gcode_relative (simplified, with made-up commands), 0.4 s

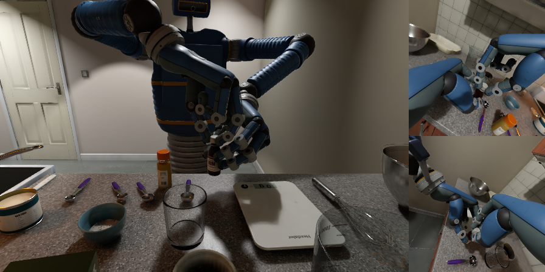R 870 -38 1068, 5 8 -100, 49 87 9, 10, tips 26 54 197, 42 88 199, 10 91 199, -18 68 90. L 868 -29 1012, 36 -75 -55, -90 -43 0, 26, tips 27 -47 198, 42 -98 199, 11 -99 199, -18 -68 91. Camera 1339 -153 1214, -94 17 -30, 18 98 1

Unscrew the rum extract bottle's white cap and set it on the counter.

T1 G91 G1 X-0.1 Y0.5 Z0.4 A0.0 B0.0 C0.5 S0.0
T2 G91 G1 X0.0 Y0.7 Z0.1 A0.0 B0.0 C-0.2 S11.2
